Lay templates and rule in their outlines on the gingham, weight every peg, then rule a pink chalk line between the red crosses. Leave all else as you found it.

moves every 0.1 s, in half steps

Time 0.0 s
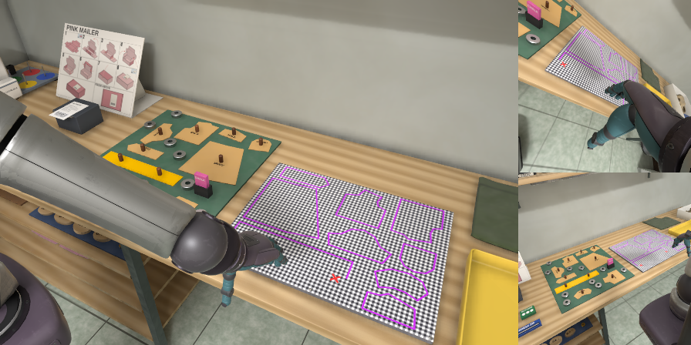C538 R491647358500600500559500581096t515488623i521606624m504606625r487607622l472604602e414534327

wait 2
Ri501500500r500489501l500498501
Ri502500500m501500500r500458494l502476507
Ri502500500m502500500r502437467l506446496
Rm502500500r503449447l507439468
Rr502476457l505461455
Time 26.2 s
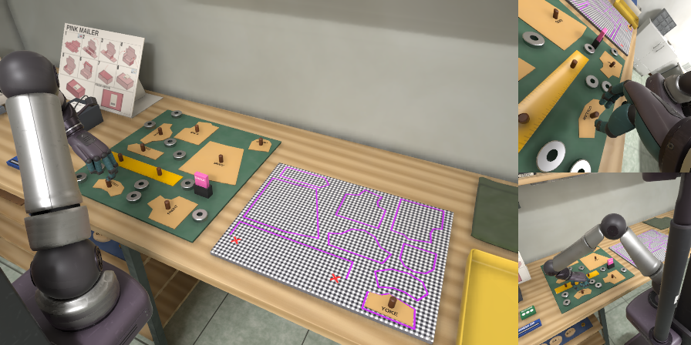C538 R385673470500600499587500450031t515524624i524569625m506570625r490540566l478539559e393575414

R501504497
hold
hold
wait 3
R503498496
R504498496
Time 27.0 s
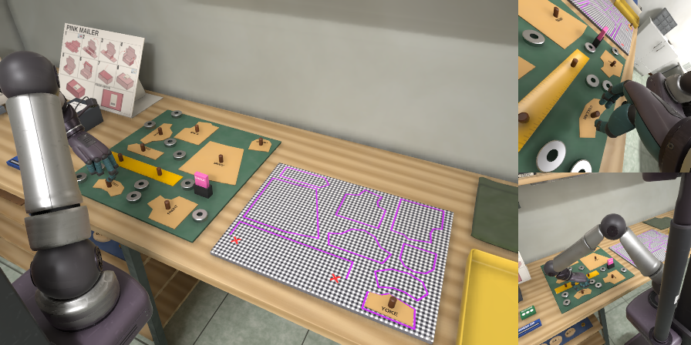C538 R385673470500600500587500450031t515524624i524569625m506570625r490540566l478539559e393575415

hold
hold
hold
R501502497
R501506497
R500518500
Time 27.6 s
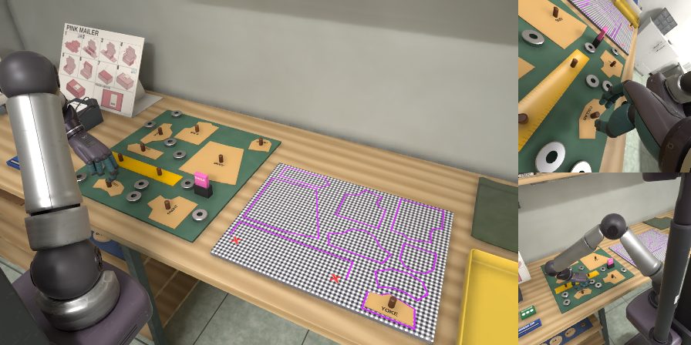C538 R386674470500600500587500450031t515524624i524569625m506570625r490540566l478539559e393575415

R499528503t500504500i500495500m500495500
R498536501
R500536500t500504500i500495500m500495500
R501526497t500504500i500495500m500495500
R501516497t500504500i500495500m500495500
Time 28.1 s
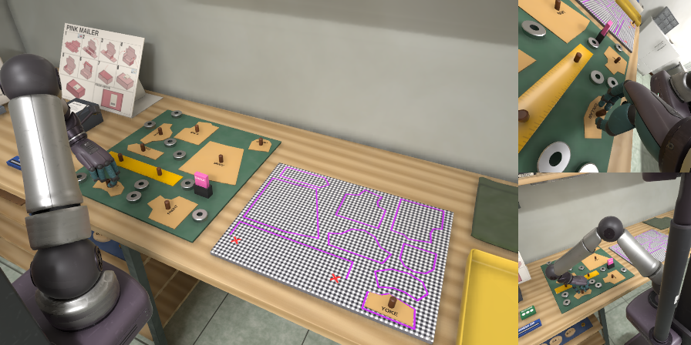C538 R385680471500600499587500450020t515528624i524563626m506564625r490540566l478539559e392577417

Rt500504500i500495500m500495500
Rt500504500i500494500m500495500
Rt500504500i500494500m500495500
Rt500504500i500494500m500495500
Rt499499500i500494500m500497500
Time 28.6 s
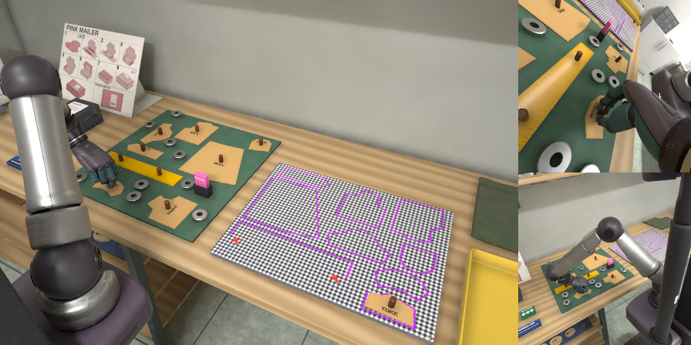C538 R385681471500600500587500450008t516533625i524556626m506557626r490540566l478539559e391578418

Rt500504499i499497499m500498499
Rt501511496i498496497m500497497r500500498l500500498
Rt502516495i498496497m500495497r500500497l501500497
Ri499495497
R501488497t501513496i499493497m500493497r500500497l501501498
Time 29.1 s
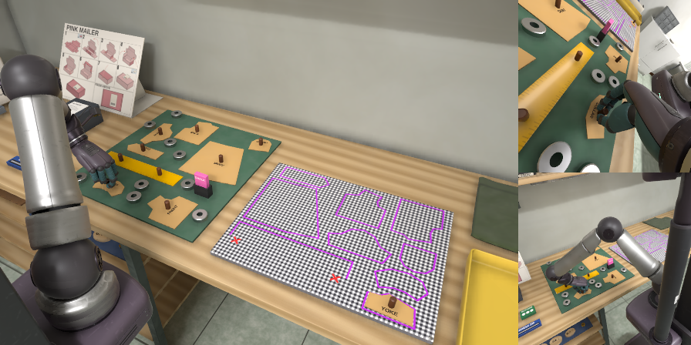C538 R385681471500600500587500450005t515536624i524555625m506557625r490540563l479539557e391578418

R505474497t501512496r500500497l501500498
R521446494i498493498l500500498
R546420488i498494498r500500497l500500498
R583400479
R619394470500498500500r500501497l500501498
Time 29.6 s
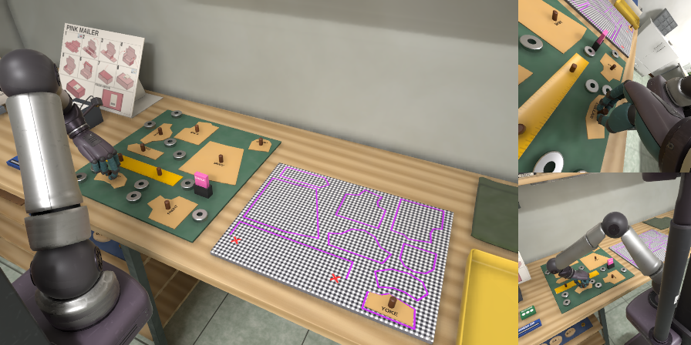C538 R391670470500600500587500450005t515536624i524554625m506557625r490540559l479540554e395572412

R649408463
R665430458
R673458456499498498500t501508498i499496499m499495498r499501499l500501498
R674478454502496499500
R674490451
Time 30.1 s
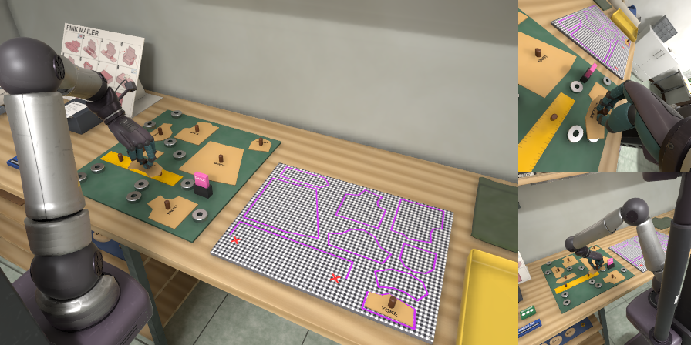C538 R422657462499600500588500452005t515535624i524554626m506557625r490541557l478542551e406563397

R673496447t501510497i498495498m500494497r500501499
R672498446499498498500t501511496i498494497
R672498441499496498500t502513496m500493497r500502499
R671498439
R669498436
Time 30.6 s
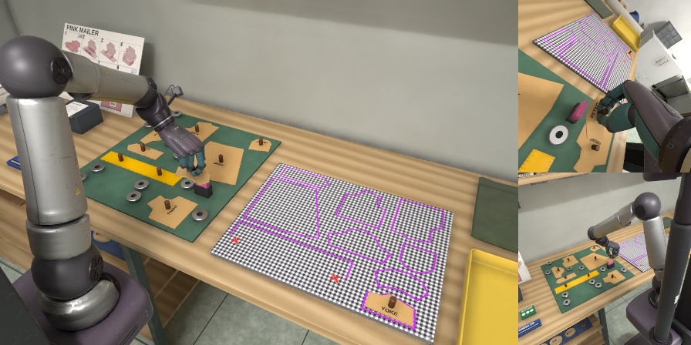C538 R456657452499600500589501454005t516536624i524554625m506557625r490543556l478542551e412560389

R666498433501498497500t501512496e535496480
R664498429502496499500
R662500426
R662500421
R660498418501498497500
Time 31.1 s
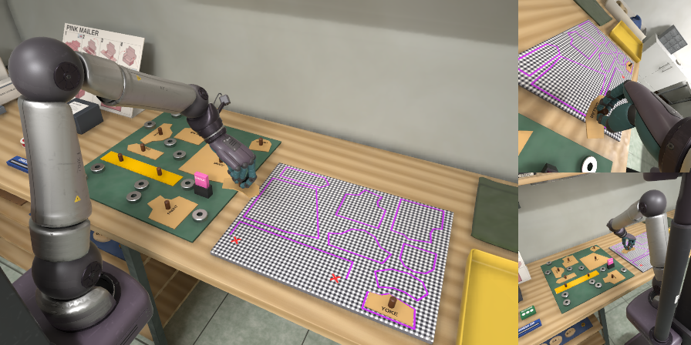C538 R489657439499600500590501455004t516536624i524554625m506557625r490543556l478542551e419560386

R658498414499498498500
R657498411501496497500
R653498408
R651498404
R650498403501498497500
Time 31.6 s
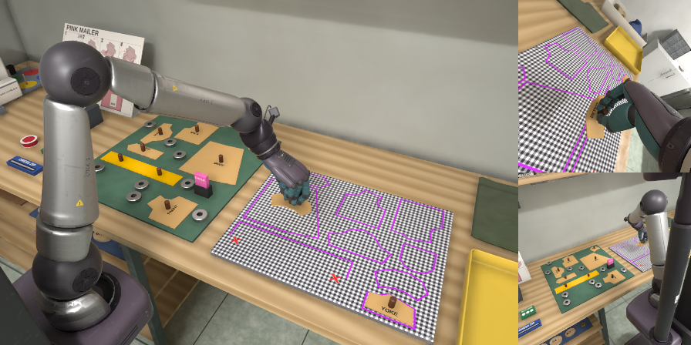C538 R519657422499600500590501457004t516536624i524554625m506557625r490543556l478542551e429562388

R649498399
R649498396499496498500
R648498393e593532480
R647500391
R644510390502496499500
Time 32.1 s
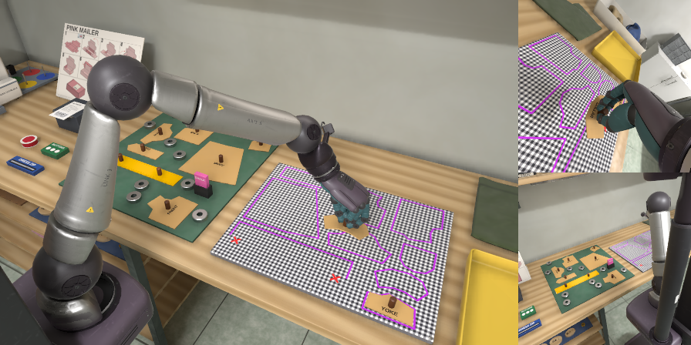C538 R549657402499600500591500459004t516536624i524554625m506557625r490543556l478542551e446568387

R640522390
R624546400
R607566413501498497500
R575580440
R546578462
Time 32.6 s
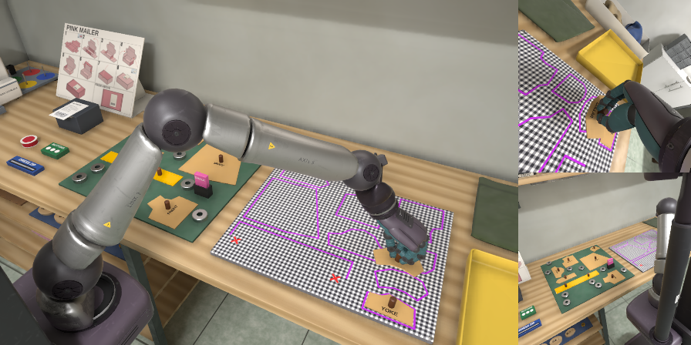C538 R573666383499600500592501461004t516536624i524554625m506557625r490543556l478542551e466579381

R522562482
R507540492t500510497i499495499
Rt500507497i499496499m500494497
Rt500507498
R497502499
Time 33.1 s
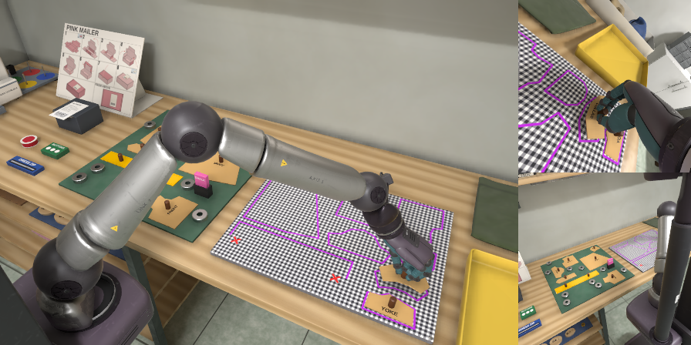C538 R576675381500600501592500461005t515535624i524554625m506556625r490543556l478542551e470584381

Rt500509498i499497499
hold
hold
hold
Rt501510496i499496498
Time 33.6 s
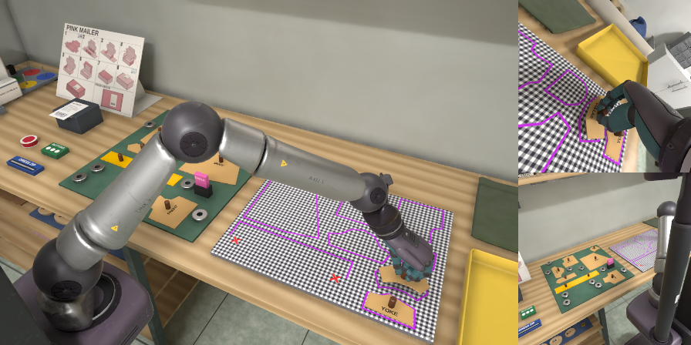C538 R576675381500600501592500461005t515535624i524554625m506556625r490543556l478542551e470584381

R496496500
R494496501
hold
Ri499495499
R497498499t501511497m500493497
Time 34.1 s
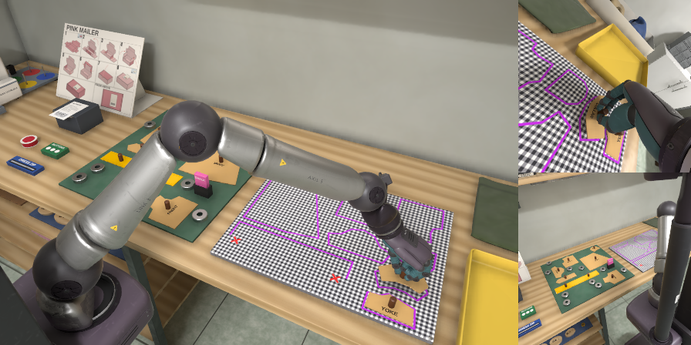C538 R575675381500600501592500461005t516536624i524554625m506556625r490543556l478542551e470584381

hold
Ri498495498
hold
R497500499
R498504501500502500500
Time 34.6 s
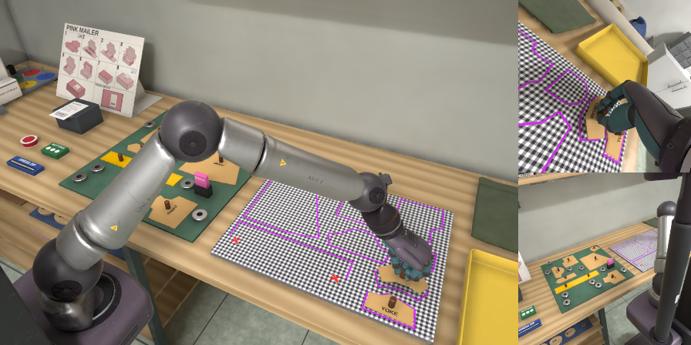C538 R575675381500600501592500461005t515535624i524554625m506556625r490543556l478542551e470584381

R498512501500506500500
R501522502500508500500
R500526500
R498522501500504500500
R497514499
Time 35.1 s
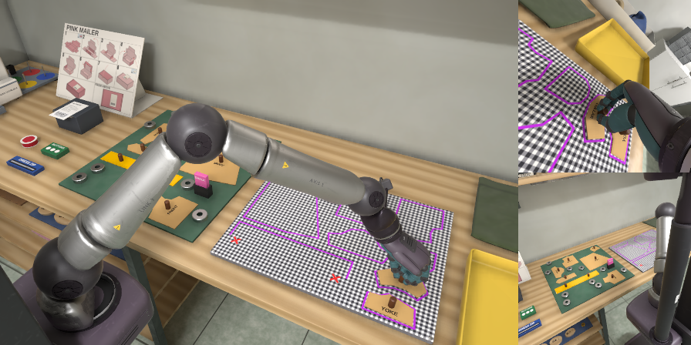C538 R576679382500600501590500457005t515535624i524554625m506556625r490543556l478542551e471586383

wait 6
R497502499
hold
hold
Rt500506498i500498499m500497498
Rt501500500i500501500m500499500
Rt500498500i500502500m500502500
Rt500496500i500504500m500504500
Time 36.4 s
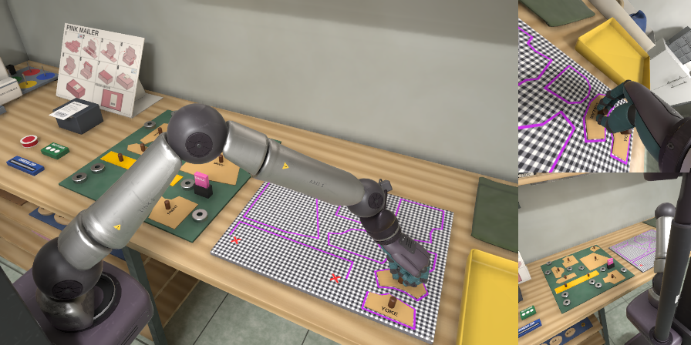C538 R576680382500600500590500457008t516534624i524555626m506557625r490543556l478542551e472586384

Rt499492500i501511500m500509500r500499502l500499501
Ri500512500m500509500r500496504l501498505
Ri500512499m500505500r500499505l500499504
Ri499507499r500499503l501498504
R497492499t500495500i499505500m500504500r500501504l500499504
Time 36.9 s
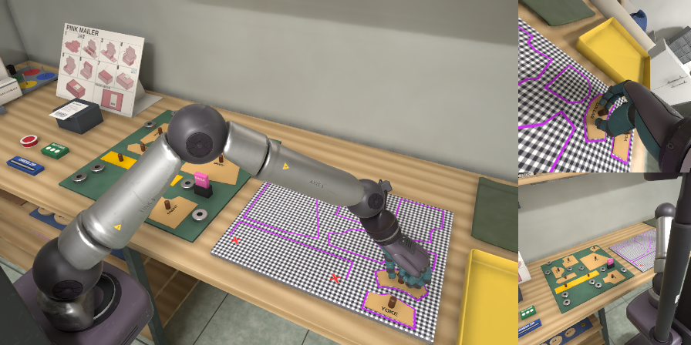C538 R576681382500600500590500457026t515526624i524569624m506566625r490541561l478540555e472586384

R497482499t500495500i500501501l501499504
R488462508500494500500t500497500r500501503
R475436521500486500500t500501500r500500502
R448426544500472500500i500499500l500500501
R419434570500456500500r500499501e426428472
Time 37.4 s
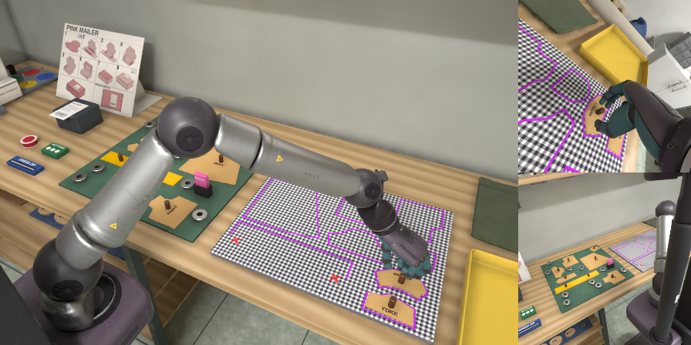C538 R573673384500600500593500463032t515524624i524570625m506570625r490541565l479539559e467581382

R389456591500442500500r500499501e416426466
R372474606500432500500e416430461
R359488611500426500500e420440457
R354494611500424500500
R351498608500422500500
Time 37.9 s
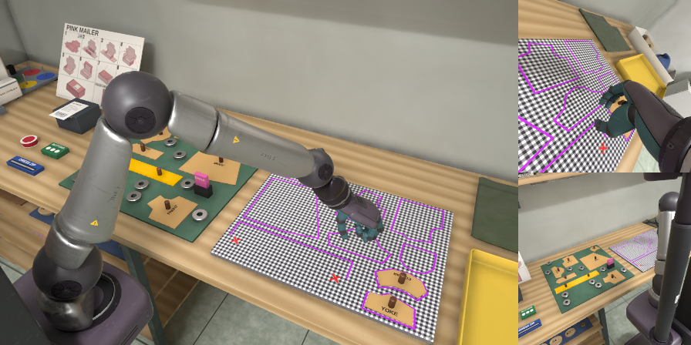C538 R549668404500600500600500506031t515524624i524570625m506570625r490540566l479539559e451568375

R348498603500422500500
R347498596500422500500
R344498591501422502500
R341498584501422502500
R337498577501422502500
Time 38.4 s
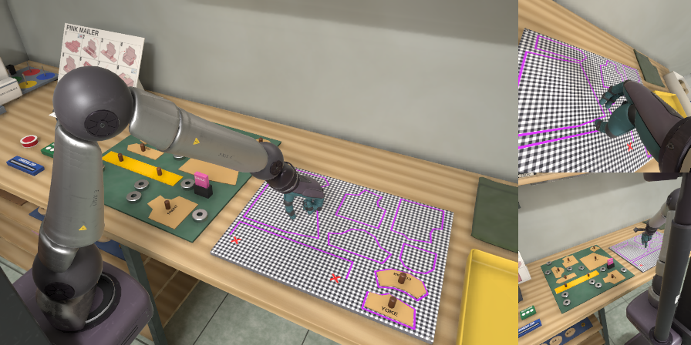C538 R519668424500600499583500556031t515524624i524570625m506570625r490540566l479539559e441562364

R334498570501422502500e488498426
R332498562503422501500
R329498556503422501500
R327498548503422501500
R325496543501422502500
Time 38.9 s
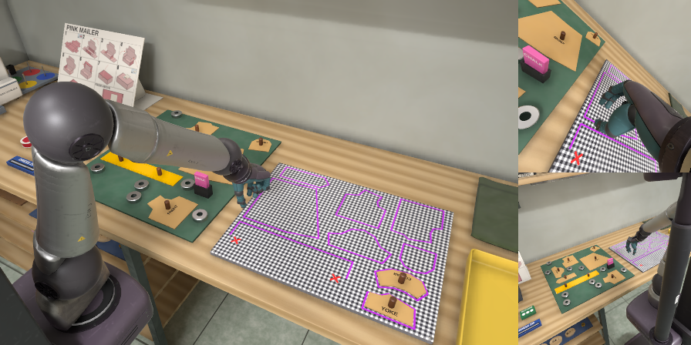C538 R486668436501600499543501590031t515524624i524570625m506570625r490540566l479539559e439562351

R322496537501422502500
R319496532501422502500
R319496528502422504500
R328498523502426504500
R346502519502434504500
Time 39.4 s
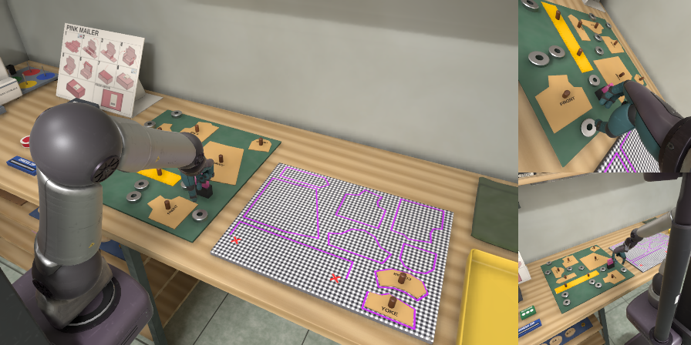C538 R451668443501600499492501600031t515524624i524570625m506570625r490540566l479539559e444566345

R377512514501448502500
R415522509501464502500
R451528504
R476526501
R491518500501496502500
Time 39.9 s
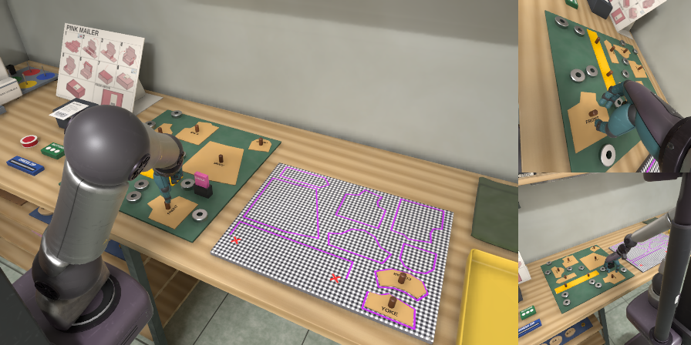C538 R434672445501600499468501595031t515524624i524570625m506570625r490540566l479539559e451568349

hold
hold
hold
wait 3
R502500499
hold
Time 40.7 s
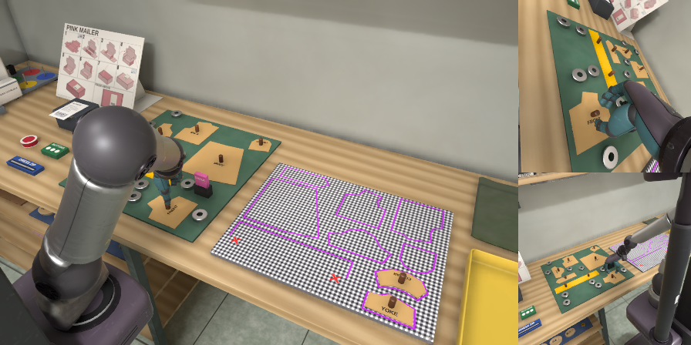C538 R434673445500600500467500594031t515524624i524570625m506570625r490540566l479539559e452569350

hold
hold
R500502500
R498506501
R497518499
R497530499t500504500i500495500m500496500
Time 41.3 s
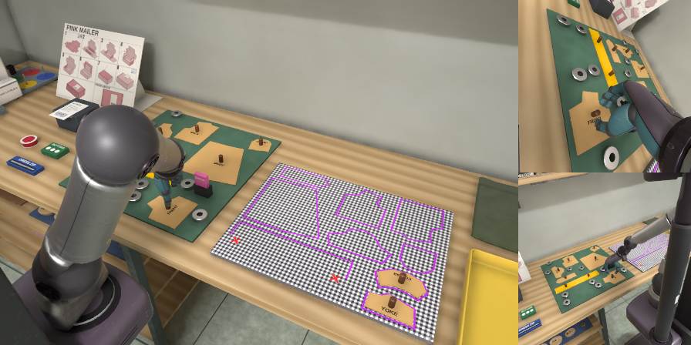C538 R434675445500600500467500595031t515524624i524570625m506570625r490540566l479539559e453569350

R497538499
R497538499t500504500i500495500m500496500
R497528499t500504500i500495500m500496500
R500516500i500495500m500496500
Rt500503500i500495500m500496500
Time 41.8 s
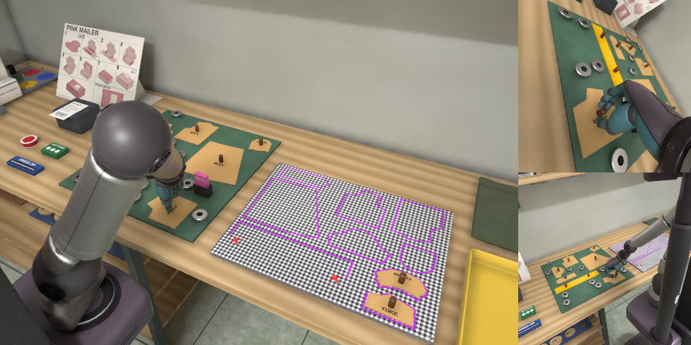C538 R434681445500600500467500594017t515530624i524561625m506563625r490540566l479539559e456570355

Rt500503500i500495500m500496500
Rt500504500i500495500m500496500
R499500498t500504500i500494500m500496500
Rt500504500i500494500m500495500
Rt500499500i500499499m500495500
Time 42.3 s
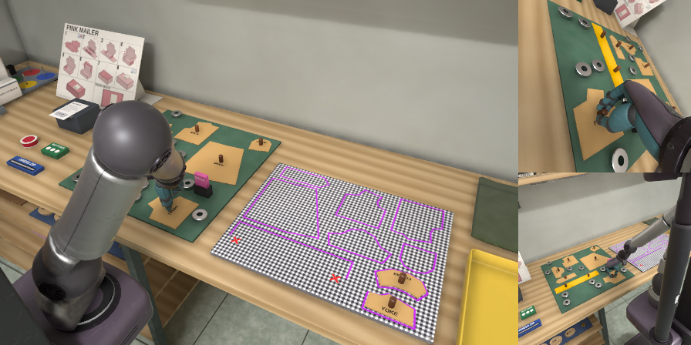C538 R434681445500600500467500594007t515534625i524555626m506557625r490540566l479539559e456570356

Rt500501500i499499499m501500500
Rt501507498i499496499m500499499
R499498498t501513496i499494498m500498498r500500497l501500497
R500490500m499496498
R500476500t501510497i499494498m499495498r500500497
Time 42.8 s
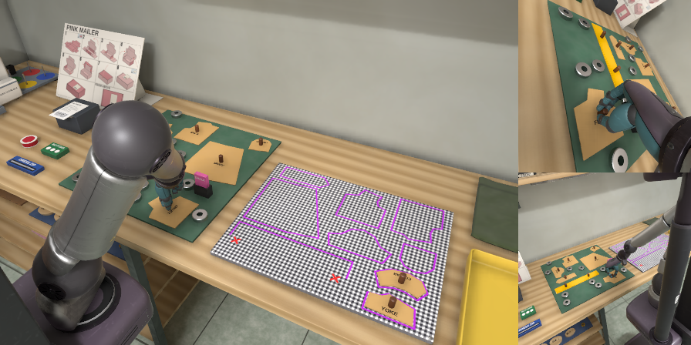C538 R434680445500600500467500594005t515536624i524553625m506558625r490540563l479539557e456570355

R502448499r500500497l501500497
R504422498500502500500t501510497
R519400497500506500500m500494497r500500497
R538394496500512500500i498495498r500500497l500500498
R575396498500524500500t501512496m500493497
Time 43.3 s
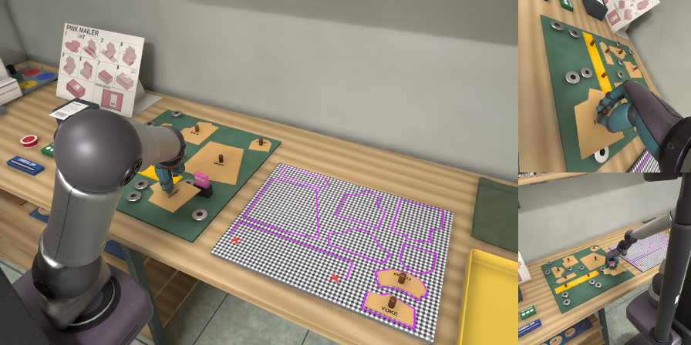C538 R437664445500600500471500596004t515536624i524552625m506557625r490540559l479539554e449568345

R608408497500536500500t502513496i498494498m500493497r500501498l500501498
R640432497500546500500r500501498
R657460497500552500500
R667480499500556500500
R671492497500556500500t501512496r499501499l500501499
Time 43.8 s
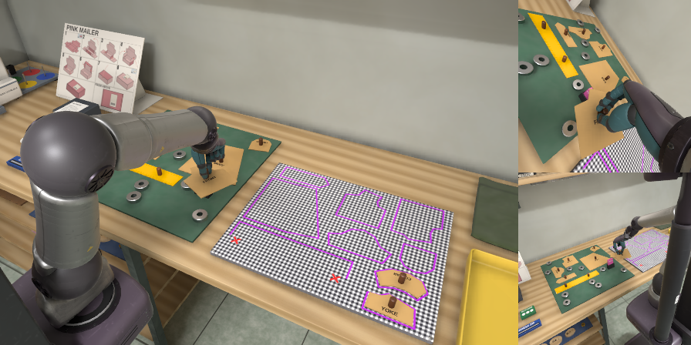C538 R465653445499600500503500600004t515536624i524553626m506557625r491541557l479540552e442566341

R674496498500556500500
R675500497499558498500
R675500497499558498500
R674500498499558498500m500492496r500502499l500501500
R673500497501558497500
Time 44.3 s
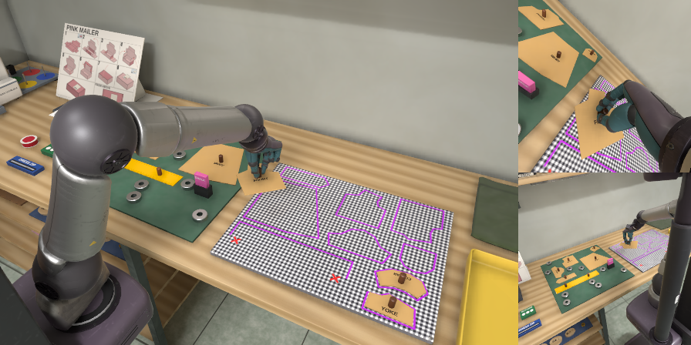C538 R500653445499600500541501591004t515536624i524553626m506557625r490543556l478541551e446565350

R673500497501556497500e548518561
R673500497501556497500e554524563
R674500498499556498500e559532569
R672504499499558498500e562538574
R672508499498558496500e564548580
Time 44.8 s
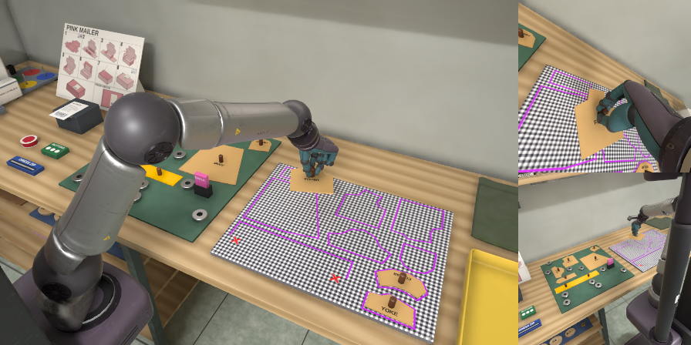C538 R534653444498600500572501569004t515536624i524553626m506557625r490543556l478542551e457571362

R670524500498558496500
R665544500498556496500
R650568501499550498500
R625586500499542498500
R588592501499530498500
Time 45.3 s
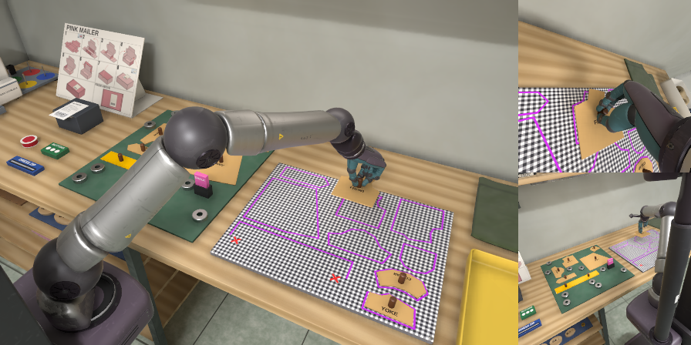C538 R564664444498600500591501541004t515536624i524553626m506557625r490543556l478542551e472585378

R552586501498518496500
R525564501
R510540502501504497500
R503520501
hold
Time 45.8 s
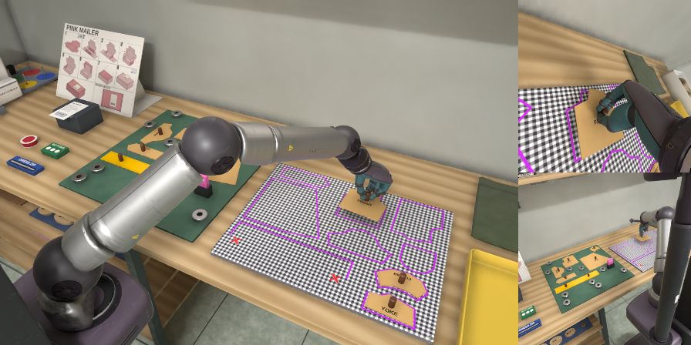C538 R569675444500600500594500535004t515536624i524553626m506557625r490543556l478542551e476592384

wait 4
R497498499
hold
R495498498
hold
hold
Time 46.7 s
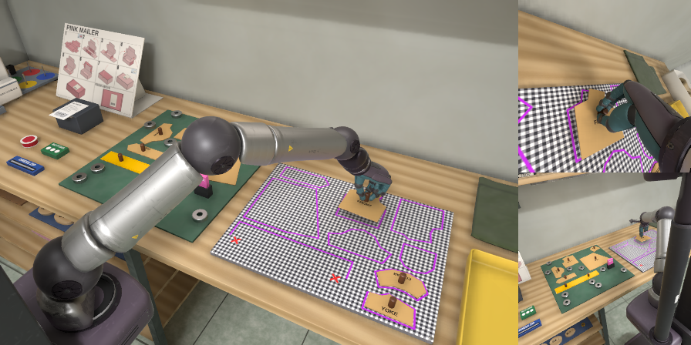C538 R569675444500600500594500535004t515536624i524553626m506557625r490543556l478542551e476592384

R497496499
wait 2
R498498501500496500500
R496502502500492500500
R496510502500488500500
R496516502500488500500
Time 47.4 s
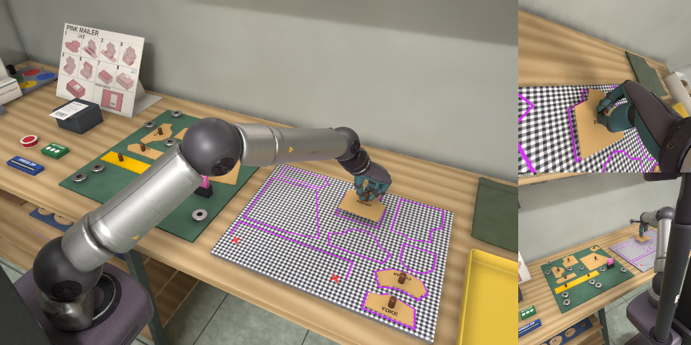C538 R569675445500600500592500538004t515536624i524553626m506557625r490543556l478542551e477593383

R496522500500490500500
R497522499
R497518499
R497512499
hold
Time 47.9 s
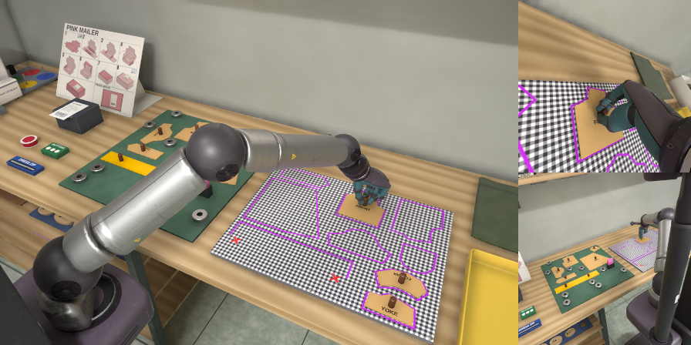C538 R569679445500600500591500542004t515536624i524552626m506557625r490543556l478542551e478594382

hold
hold
Rt501510497i499496498m499494497
Rt500503499i500499499m500498499
Rt500499500i500501500m500501500
Rt500497500i500503500m501503500
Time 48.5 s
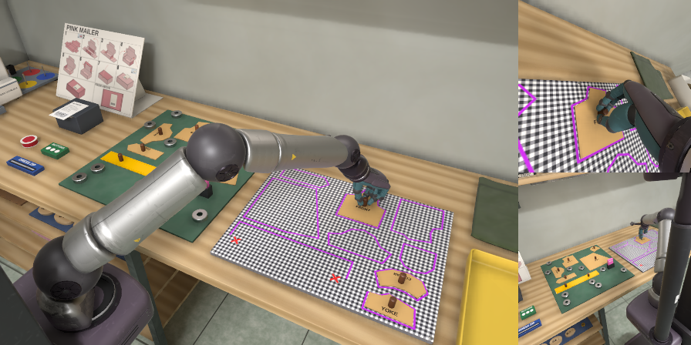C538 R569680445500600500591500542006t515535624i525553625m506558625r490543556l478542551e479595382

R498500501t500495500i500505500m500505500
Rt500492500i500514500m500508500r500498504l501498502
Rt500494500i499511500m500506500r500499503l501497503
Rt500498500i499507500m500502500r500498507l500498505
Rt500496500i499505500m500504500r500499504
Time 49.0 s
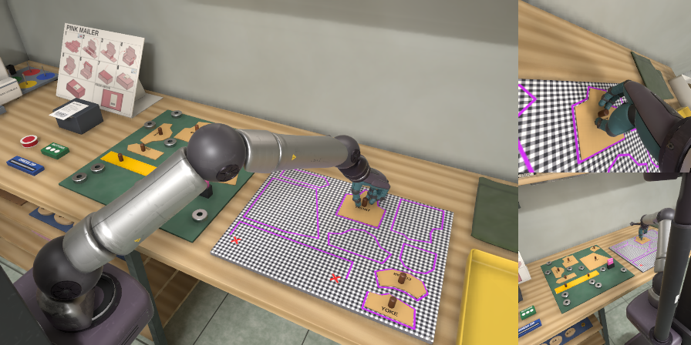C538 R569680445500600500591500542023t515528624i524566625m506566625r490541561l478539555e479595382

R497490499i500504500l500500502
R496480500r500500502l501500502
R485456505r500500502
R469436513r500500502
R437430531499502498500r500500502l500500502e454446507
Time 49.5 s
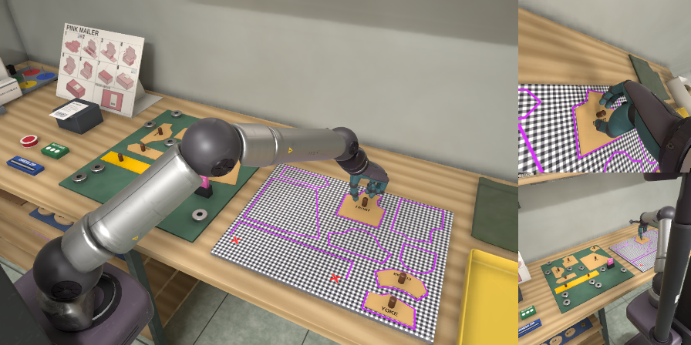C538 R566674446500600500591500542031t515524624i524570625m506569625r490541564l479539558e477592382

R409438546e439436517
R380460560500504500500r500499501
R364478568500504500500
R356490574500504500500
R352496576500504500500
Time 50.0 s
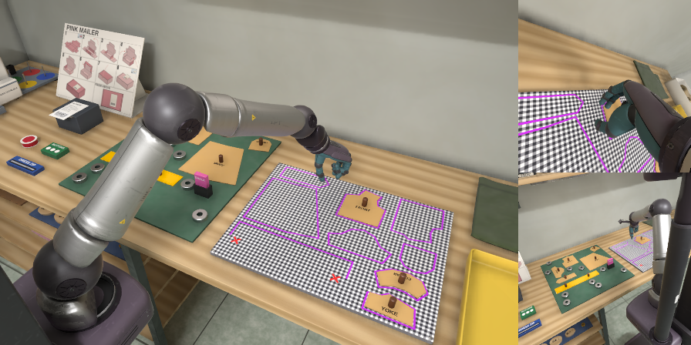C538 R543667459500600500592500540031t515524624i524570625m506569625r490540566l478539559e462579388

R350498575500504500500
R350498575500504500500e417466548
R350498575500504500500e421472544
R351500574498506501500e425480542
R350500575e429486542
